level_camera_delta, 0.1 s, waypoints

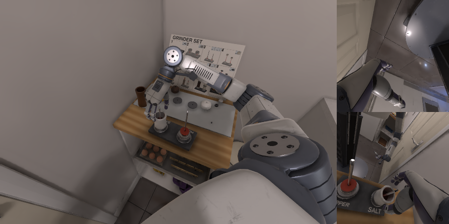R -38 426 396, 0 100 0, -65 0 -76, 69, tips 15 5 125, 24 88 126, 6 89 126, -10 41 64, -22 40 56. L -213 830 -156, 57 21 -80, 48 -87 12, 96, tips 15 12 123, 21 -106 124, 4 -106 125, -13 -107 122, -28 -104 102. Base. Head -37 47. Camera 1413, 0 73 68, 100 0 0

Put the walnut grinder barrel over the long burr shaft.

R500449500501500499499t500501500i500500500m500501500r500499502l500500503 L500500500 B500500500 E498501
